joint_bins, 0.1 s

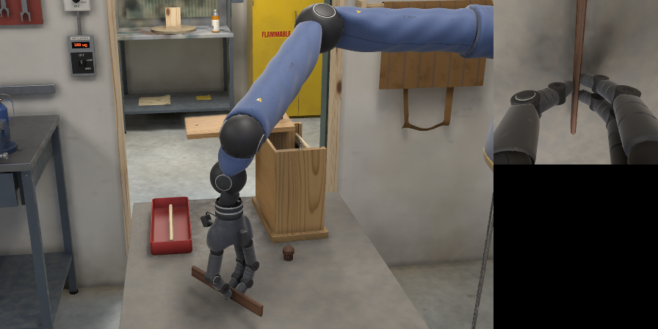R joints 97 -13 -120 64 -63 19 -57, 805 280 58, 0 1 -100, -69 -73 0, 5, tips 0 -14 176, 15 14 178, -15 14 178. Torso joints 792. Base. Camera 668 1509 797, 8 -94 -34, -100 -8 -1

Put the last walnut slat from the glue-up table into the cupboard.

133 136 132 141 126 125 133 0 128 128 128 128 128 128 128 128 128 128 128 128 128
